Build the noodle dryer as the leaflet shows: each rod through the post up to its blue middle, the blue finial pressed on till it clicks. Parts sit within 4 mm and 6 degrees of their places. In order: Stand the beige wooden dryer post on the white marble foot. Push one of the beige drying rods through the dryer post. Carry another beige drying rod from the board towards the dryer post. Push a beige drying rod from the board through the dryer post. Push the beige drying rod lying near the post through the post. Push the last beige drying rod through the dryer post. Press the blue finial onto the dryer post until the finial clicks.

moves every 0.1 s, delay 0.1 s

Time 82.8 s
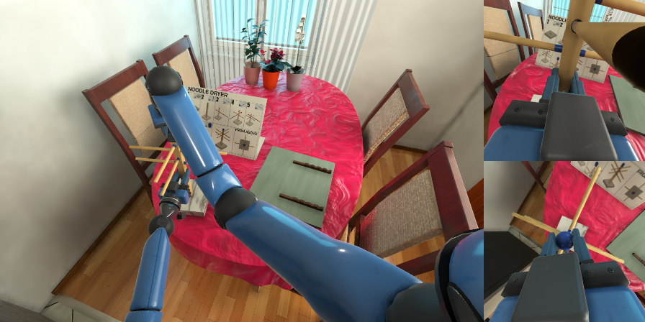C545 R443607390477587544589500545032e496606316 L445654391512498599599500488023e442653253 E486545

hold
hold
R500506500
R500503500
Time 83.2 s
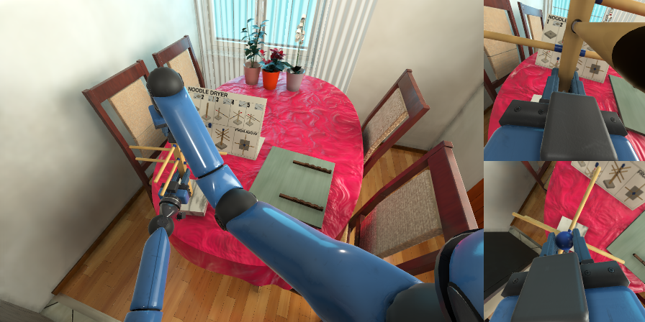C545 R443607390477587544589500545032e496606316 L444654391512498599599500488023e442653253 E486545

R500499501
R501496500
R501495499
hold
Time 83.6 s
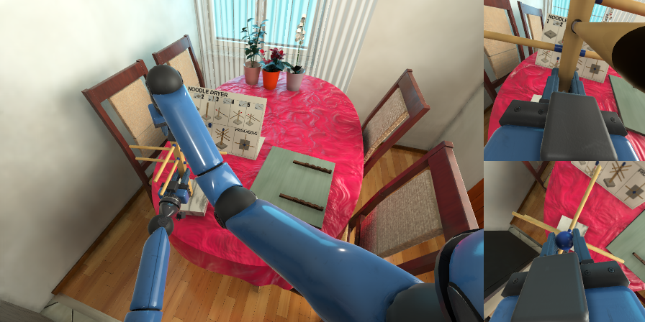C545 R443607390478588543589500545032e496605316 L445654391512498599599500488023e442653252 E486545

hold
hold
R500500500500501499528
R501502500 L500501499500500501540
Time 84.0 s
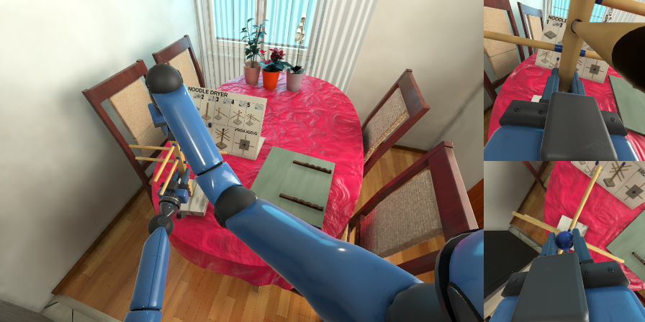C545 R443607390478588543589500545032e496605316 L445654391512498599599500488023e442653252 E486545

L500500499500500501540
R501501499 L500499499500500500540
R500500499500500500500 L500499499500500500540
L500500499500500500537
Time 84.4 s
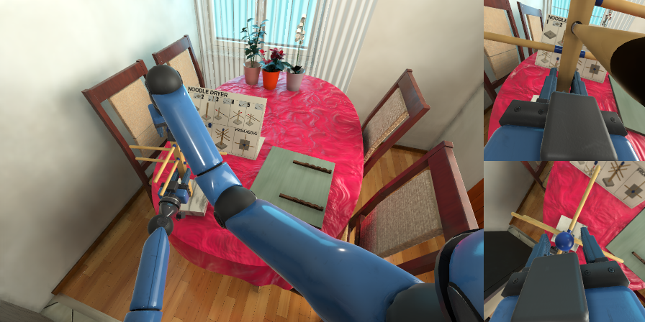C545 R443607390478588543589500545060e496605316 L444653390512498599599500488043e442653252 E486545

hold
hold
hold
hold
